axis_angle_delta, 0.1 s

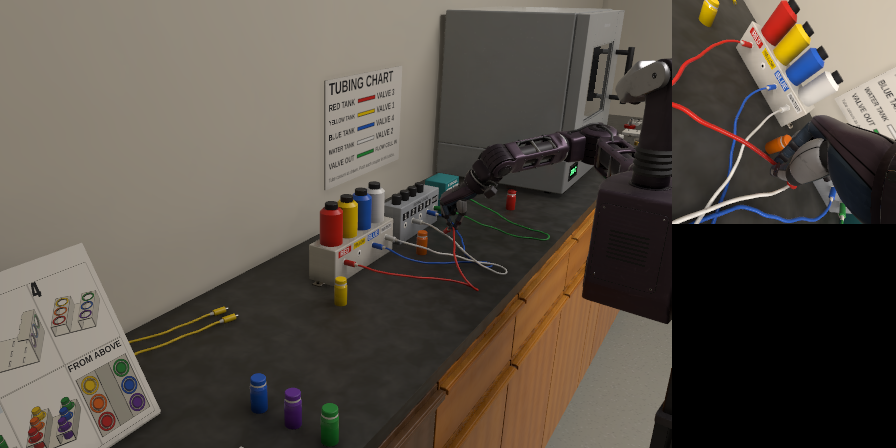R 523 -142 95, 6 -13 -99, 90 43 0, 0, tips 13 31 105, 14 43 105, 5 38 53, -8 36 47, -18 35 43. Base. Camera -245 1172 653, 62 -70 -35, -75 -66 1

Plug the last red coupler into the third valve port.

position: -2.2 -1.7 0.4; rotation: -0.85 -0.46 -0.26 2.1; gripper: 0.0; thumb: 0.1 1.5 -0.5; index: 0.3 -1.5 -0.5; middle: 0.0 0.0 0.0; ring: 0.0 0.0 0.0; little: 0.0 0.0 0.0
base: 0.0 0.0 0.0
